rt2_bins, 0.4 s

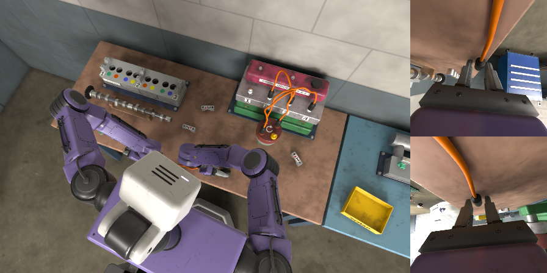R 349 -22 22, 15 -69 -71, 98 22 0, 29. L 255 414 20, -7 70 -71, -100 -9 1, 29. Base. Camera 102 -110 1206, 28 19 -94, 43 -90 -5

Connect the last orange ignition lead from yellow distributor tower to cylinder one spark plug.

0 128 129 137 139 123 121 254 128 126 137 118 124 132 254 128 128 128
